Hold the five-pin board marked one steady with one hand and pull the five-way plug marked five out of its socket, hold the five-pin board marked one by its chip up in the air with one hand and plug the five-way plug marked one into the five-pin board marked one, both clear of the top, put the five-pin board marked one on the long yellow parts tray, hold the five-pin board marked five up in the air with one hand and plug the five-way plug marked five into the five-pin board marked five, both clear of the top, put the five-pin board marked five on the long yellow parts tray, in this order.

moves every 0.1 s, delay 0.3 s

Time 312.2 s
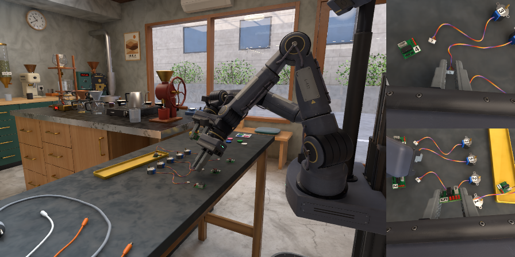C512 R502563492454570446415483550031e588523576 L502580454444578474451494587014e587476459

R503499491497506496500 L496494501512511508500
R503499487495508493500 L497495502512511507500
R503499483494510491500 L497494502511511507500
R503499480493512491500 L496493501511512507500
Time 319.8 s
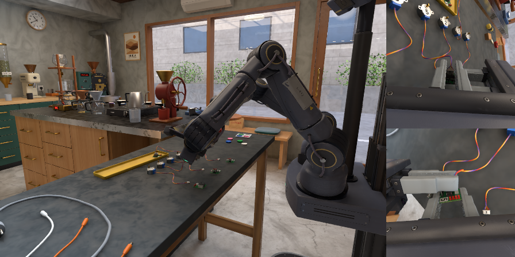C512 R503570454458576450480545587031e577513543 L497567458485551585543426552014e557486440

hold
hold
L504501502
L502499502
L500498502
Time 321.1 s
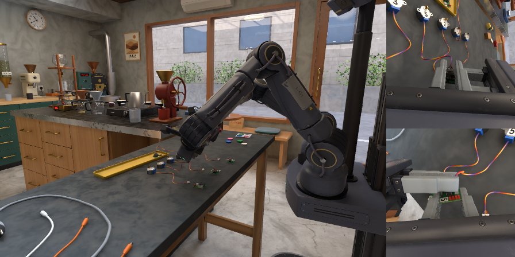C512 R501569454456575450479545587031e577513543 L496565459488552585543426551014e557487441

L503499501500499500513
L502499501
L502499501
hold
hold
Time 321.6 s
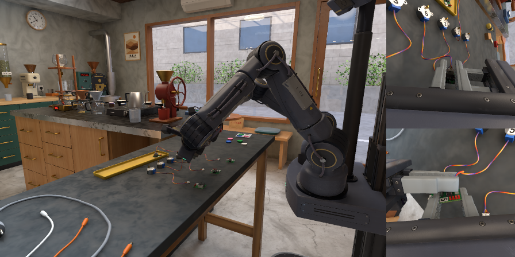C512 R501569454456575450479545587031e577513543 L496565459487552585542426552014e557487440

hold
hold
L501498499499503499500
L501497499497506496500
L501496498494510494500
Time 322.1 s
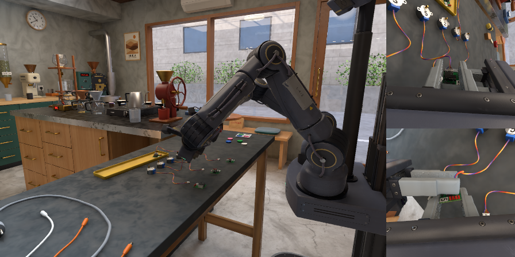C512 R501569454456575450479545587031e577513543 L496565459487552585542426552027e557487440

L502495497493513493500
L504496495493513492500
L505497495493512492500
L506498497495509494500
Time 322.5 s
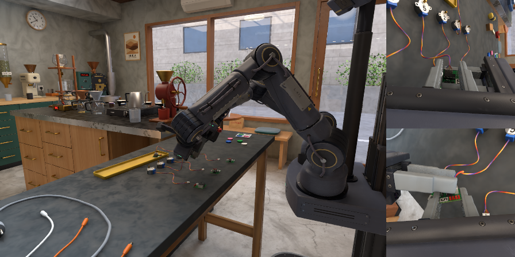C512 R501569454456575450479545587031e577513543 L496564458503558581544426551027e554489442

L507500499497506497500
L507501500
L505502502
L503502502
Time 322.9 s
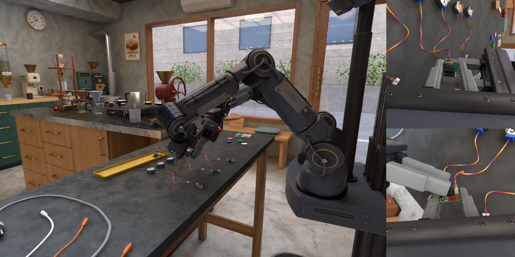C512 R501569454456575450479545587031e577513543 L498564456520563575544426551027e550493443

L502501502
L502500502
L502500502500500500488
hold
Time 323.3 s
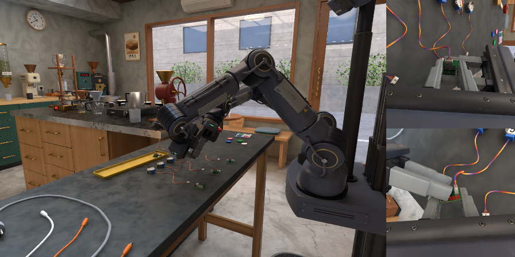C512 R501569454456575450479545587031e577513543 L499565456520563575544426551027e551492443

hold
hold
hold
hold
hold
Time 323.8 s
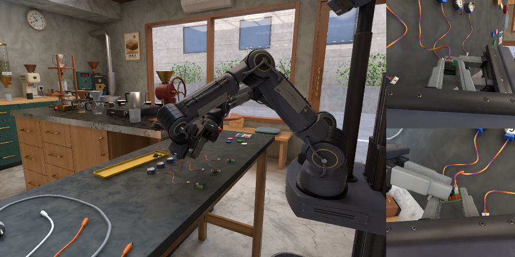C512 R501569455456575450479545587031e577513543 L499565456520563575544426551019e551492444

L502499502500500500492
hold
hold
R501499499500500500511
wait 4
L501499500500500500500
R503496503
R506490506
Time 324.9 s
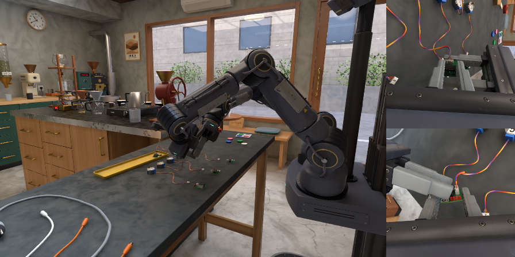C512 R501569454456575450479545587042e577513543 L499565457521563575544426551019e551492444

R509485510
R511482512
R508485514497498500500
R501492515493495500500
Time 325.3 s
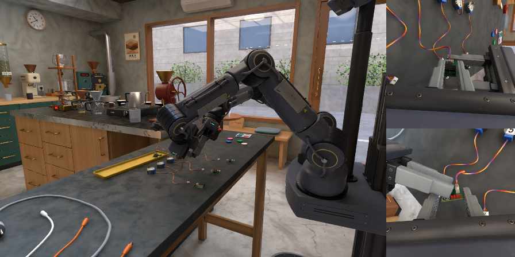C512 R503566456456575450479545587042e579511546 L499565456521563575544426550019e551492444

R495498514491494499500
R493500512490494500500
R495500508496488506485
R498499505507479517500
